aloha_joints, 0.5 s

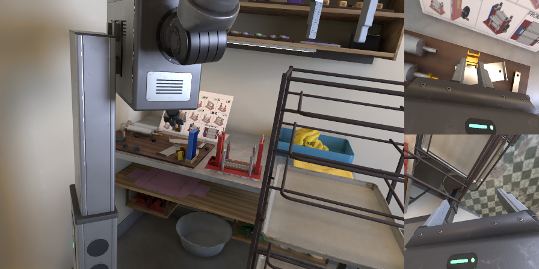R joints 8 139 21 125 -76 55 138, 299 -414 1451, 0 0 -100, 0 -100 0, 110. L joints 60 71 -114 95 -17 -46 -34, 423 620 904, 41 44 -80, 74 -68 0, 26. Torso joints 928. Base. Camera -225 -862 1423, 46 83 -32, 89 -45 10
[1.044, 1.246, -1.997, 1.660, -0.305, -0.808, -0.585, 0.24, 0.148, 2.434, 0.361, 2.187, -1.329, 0.969, 2.416, 1.00, 0.928, 0.000, 0.000, 0.000]

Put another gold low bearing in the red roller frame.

[1.144, 1.055, -1.826, 1.826, -0.961, -0.996, -0.064, 0.00, 0.147, 2.431, 0.360, 2.188, -1.329, 0.966, 2.416, 1.00, 0.929, 0.000, 0.000, 0.000]
